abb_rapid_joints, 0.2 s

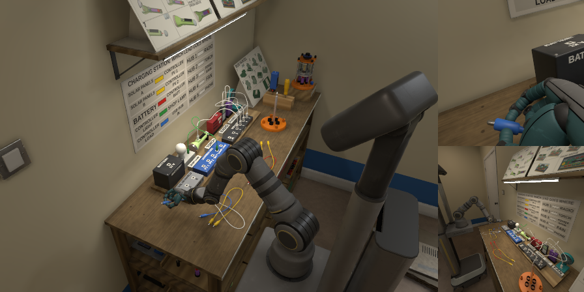R joints 14 44 -3 114 147 47 -96, 584 -47 75, 55 65 -53, 76 -65 0, 2, tips 14 28 91, 17 47 92, 5 38 53. Torso joints 572. Base. Camera 1 613 1002, 37 -71 -60, -89 -46 0
MoveAbsJ [14.3,43.6,-3.2,114.5,147.2,46.6,-95.5], vmax, fine, tool0;
g_MoveTo 1.8;
Set_thumb [13.7,28.0,90.5];
Set_index [16.8,46.7,92.2];
Set_middle [5.0,38.2,52.9];
Set_torso [572.0];
Set_base [0.0,0.0,0.0];

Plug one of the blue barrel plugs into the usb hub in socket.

MoveAbsJ [11.4,43.4,-1.2,109.3,146.5,41.6,-93.4], vmax, fine, tool0;
g_MoveTo 0.0;
Set_thumb [15.5,39.3,85.0];
Set_index [17.5,35.4,85.5];
Set_middle [4.9,38.3,53.3];
Set_base [0.0,0.1,0.0];
